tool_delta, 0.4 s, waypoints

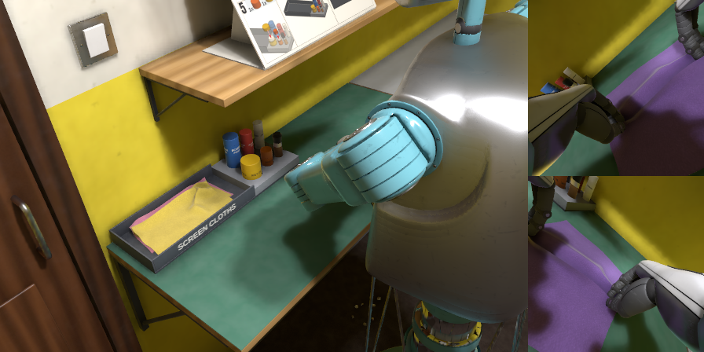R 294 797 1215, -5 100 -3, -74 -2 67, 0, tips 17 42 123, 22 56 125, 4 57 125. L 166 797 1073, 1 100 6, 74 3 -67, 0, tips 15 -41 121, 20 -54 124, 5 -54 123. Base. Camera 813, -5 60 80, 100 9 0

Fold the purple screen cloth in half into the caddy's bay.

R499500502500500500499t501518492i499487494m501492497 L500500502514500501509t500510503i500492501m500492501 B500500500
